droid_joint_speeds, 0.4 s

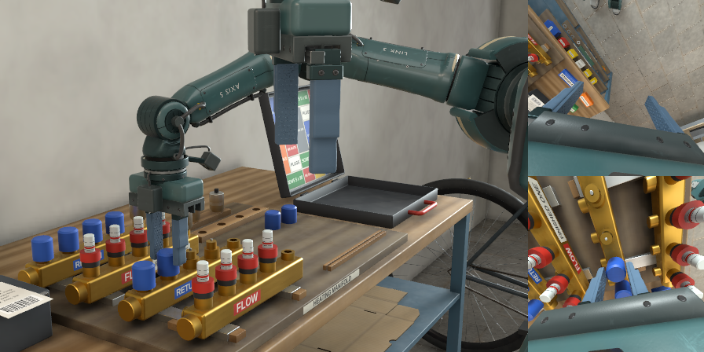R joints 106 25 -127 62 -62 71 164, 593 -229 107, 0 0 -100, -69 73 0, 36. L joints 134 33 -119 74 -55 98 -146, 504 230 362, 0 0 -100, 0 100 0, 110. Torso joints 421. Base. Camera 660 817 480, -20 -95 -24, -98 20 0

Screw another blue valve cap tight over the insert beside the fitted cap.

[-0.04, 0.02, 0.08, 0.00, -0.07, 0.03, -0.62, 0.57, 0.00, 0.00, 0.00, 0.00, 0.00, 0.00, 0.00, 0.00, 0.000, 0.000, 0.000, 0.000]
